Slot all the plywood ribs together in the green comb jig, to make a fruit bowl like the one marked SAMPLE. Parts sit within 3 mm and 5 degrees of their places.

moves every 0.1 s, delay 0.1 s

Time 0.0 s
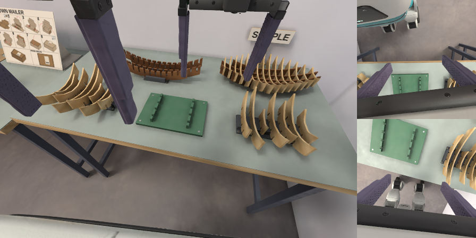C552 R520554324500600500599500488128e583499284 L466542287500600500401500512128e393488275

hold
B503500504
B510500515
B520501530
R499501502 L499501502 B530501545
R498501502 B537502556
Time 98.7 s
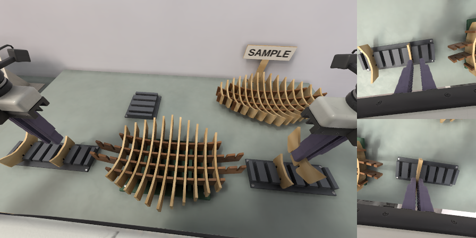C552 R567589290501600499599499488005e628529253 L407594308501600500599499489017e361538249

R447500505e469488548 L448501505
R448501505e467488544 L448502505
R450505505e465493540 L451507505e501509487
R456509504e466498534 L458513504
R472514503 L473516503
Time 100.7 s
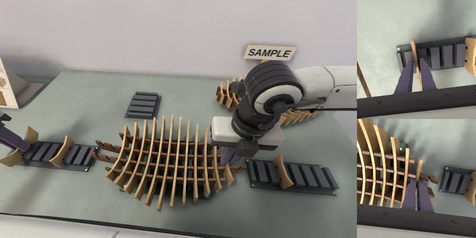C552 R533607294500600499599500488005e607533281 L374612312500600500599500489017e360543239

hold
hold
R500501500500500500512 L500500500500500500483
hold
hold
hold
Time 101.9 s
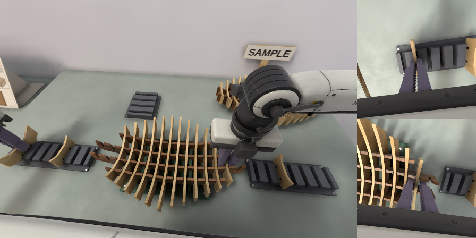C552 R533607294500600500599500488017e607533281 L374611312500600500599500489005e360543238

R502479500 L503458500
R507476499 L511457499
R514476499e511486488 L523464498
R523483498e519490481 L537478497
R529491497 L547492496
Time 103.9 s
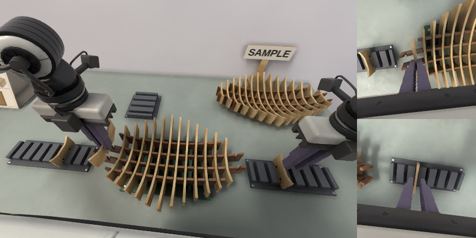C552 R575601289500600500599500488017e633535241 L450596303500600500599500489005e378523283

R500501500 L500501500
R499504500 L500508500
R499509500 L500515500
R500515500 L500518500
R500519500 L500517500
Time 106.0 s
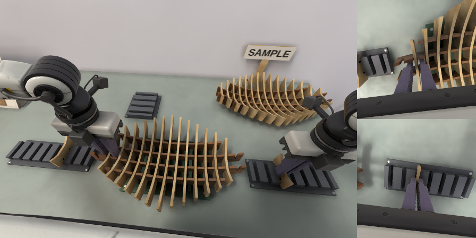C552 R575613289500600500599500488005e632538242 L450608303500600500599500488017e378528285

R500480500 L498480500
R500468500 L494469501e495488490
R497461500 L483470502e488491481
R492459501 L468480503
R481466502 L457491504
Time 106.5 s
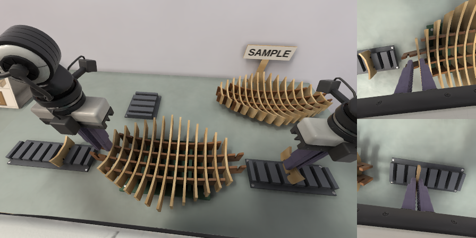C552 R574600289500600500599500488005e632534241 L446597304500600500599500488017e375524280

R467479503 L453498504
R457490504e481487542 L454500505
R453497505e474486545 L454502505
R454501504e472489542 L456506504
R456503504e471492538 L460511504
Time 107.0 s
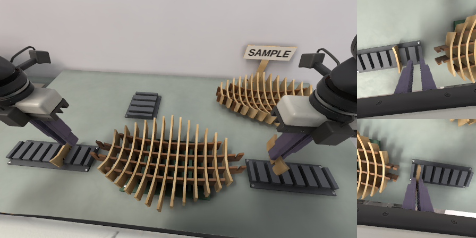C552 R554589292501600500599499488005e620526265 L419595307500600500599499488017e362535256

R464505504 L471515503
R477508502 L485515502
R489507501 L495511501
L498504500
R500501500
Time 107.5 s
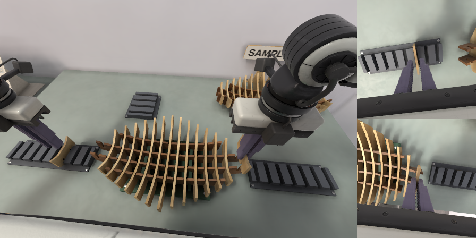C552 R540592293500600500599500488005e613525275 L409601308500600500599500488017e361538250

hold
L501500500
R501504500 L501502500
R501511500 L501506500
R500517500 L500512500
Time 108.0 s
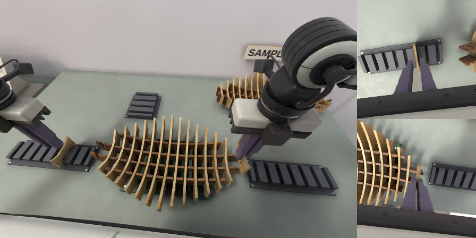C552 R540593293500600500599500488005e613526275 L408602308500600500599500488017e361538250

R499518500 L500517500
R499516500 L500519500
R500513499 L500517500
R500511500 L500514500
R500510500 L500510500
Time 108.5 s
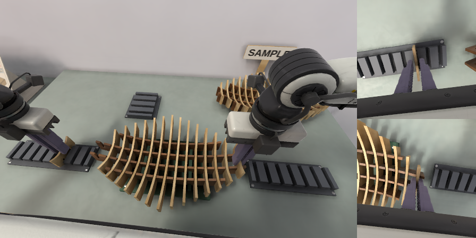C552 R540603293500600500599500488005e613531276 L409611308500600500599500488017e361539251

R500508500 L499507500
L500503500
hold
hold
hold
R500501500500500500512 L500500500500499500483
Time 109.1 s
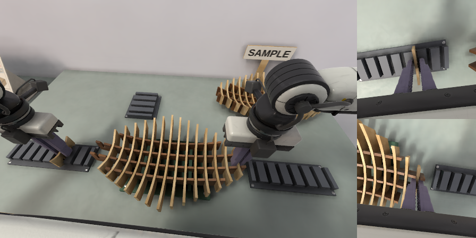C552 R540605293500600500599500488005e613532276 L408614308500600500599500488017e361539251

hold
hold
hold
hold
hold
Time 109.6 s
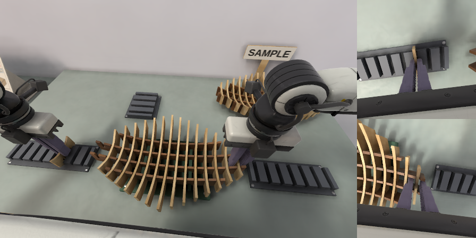C552 R540605293500600500599500488017e613532276 L408614308500600500599500489005e361539250

hold
hold
R500497500 L500496500
R500492500 L500490500
R501484500 L500480500
R502474500 L500468500
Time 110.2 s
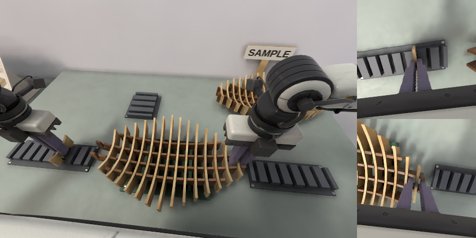C552 R540603293500600500599500488017e613532276 L408610308500600500599500489005e361539250

R506468498500500500540e506482491 L503461500
R515467494500500500540 L507459499
R525470491500500500540 L518466498
R531475490499500500540 L533479497
R534481489499500500532 L543490496e509481530
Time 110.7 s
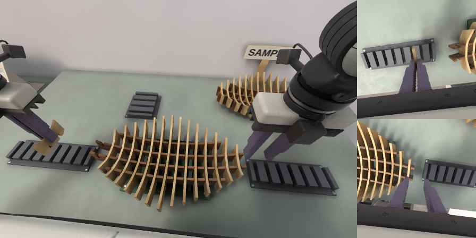C551 R548586290500600500599500488048e618524268 L414591308500600500599500489005e362536253

R536484488 L546497496
R535485488 L546500496
R532486489 L545503496
R526489491 L536505497
R518493494 L522508498
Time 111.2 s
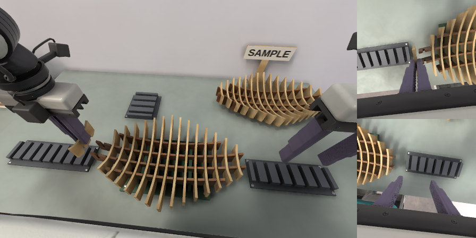C552 R567577283499600500599501488070e630527245 L440591305499600500599501489005e372525275

R509496497 L510507499e504497506
R503499499 Le502497501
hold
R500500500 L500500500
hold
L500505500
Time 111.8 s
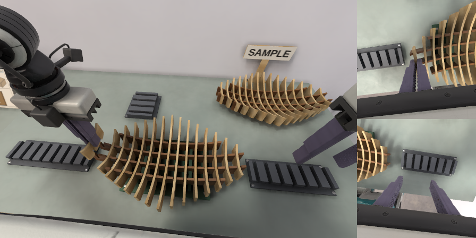C552 R570576282500600500599500488070e631527243 L443592304500600500599500489005e373524277

L500512500
L500516500
L500517500
L500516501
L500514500
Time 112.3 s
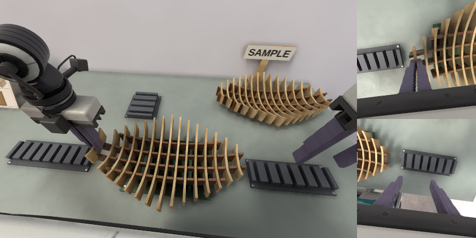C552 R570576282500600500599500488070e631527243 L443599304500600500599500489005e373526277

L500512500
L500510500
L500507500
hold
hold
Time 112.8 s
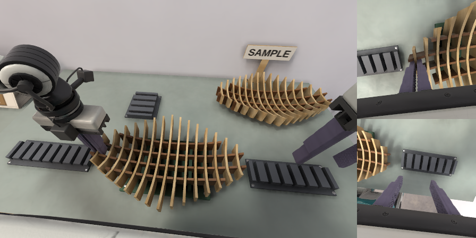C552 R570576282500600500599500488070e631527243 L443605304500600500599500489005e373529278

L500501500500500500512
hold
hold
hold
L500500500
hold
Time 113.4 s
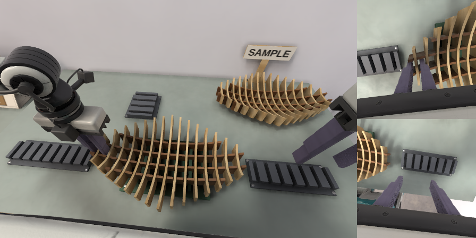C552 R570576282500600500599500488070e631527243 L443605304500600500599500489017e373529278

L500498500
L500493500
L500485500500500500540
L497473500500500500540
L491463499500500500540
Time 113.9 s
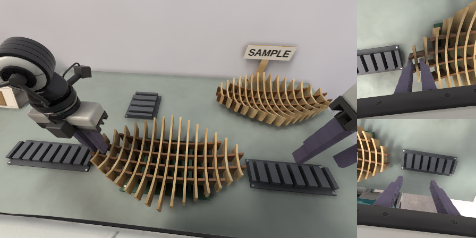C552 R570576282500600500599500488070e631527243 L442598304500600500599500489017e372527277

L480463497500500500540
L469468495499500500532
L461474494
L457479494
L457482494
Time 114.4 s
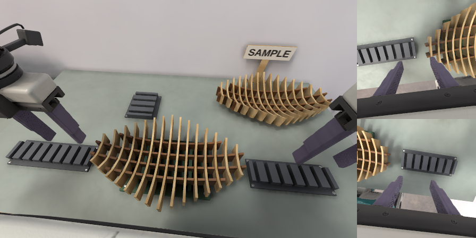C552 R570576282500600500599500488070e631527243 L425581302501600500599499489070e364530261

L460485494
L470489496500500501500
L480493497
L490497499
hold
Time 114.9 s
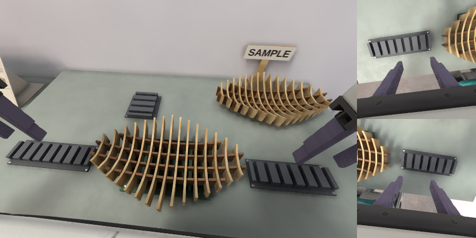C552 R570576282500600500599500488070e631527243 L411576300501600500599499489070e361535251

hold
hold
hold
hold
hold
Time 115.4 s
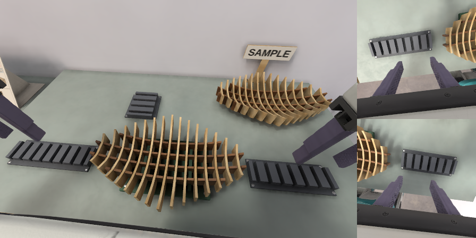C552 R570576282500600500599500488070e631527243 L411576301500600500599500489070e361535251

hold
hold
hold
hold
hold
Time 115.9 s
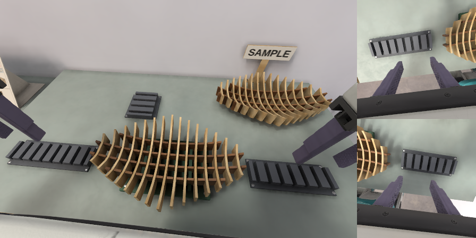C552 R570576282500600500599500488070e631527243 L411576301500600500599500489070e361535251

done
